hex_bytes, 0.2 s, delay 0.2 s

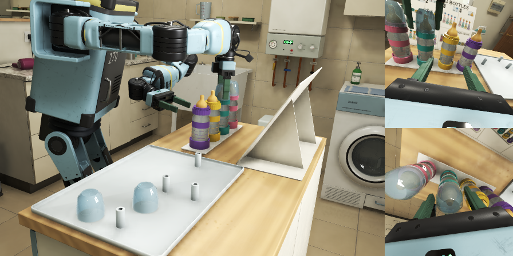R 123 261 1232, 0 100 -1, 15 -1 -99, 72. L -27 313 1218, 84 17 -52, -53 1 -85, 74. Base. Camera 416, 1 31 95, 100 -5 0

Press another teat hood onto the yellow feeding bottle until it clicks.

7FF8066E4800800800598800800800800800800542800800800
